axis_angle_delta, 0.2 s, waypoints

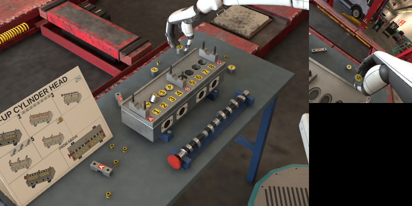R 678 -303 183, -3 2 -100, 80 -60 -3, 26, tips 22 42 177, 33 90 178, 9 89 178, -14 61 79, -31 60 72. Base. Camera 691 1104 1178, 5 -73 -68, -100 -7 0

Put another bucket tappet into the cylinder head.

position: -0.5 5.0 0.7; rotation: 0.31 0.36 -0.88 4.6; gripper: 1.1; thumb: 0.1 1.6 -0.4; index: -0.1 -0.6 -0.1; middle: -0.1 -0.9 -0.3; ring: 0.0 0.0 0.0; little: 0.1 0.0 0.0
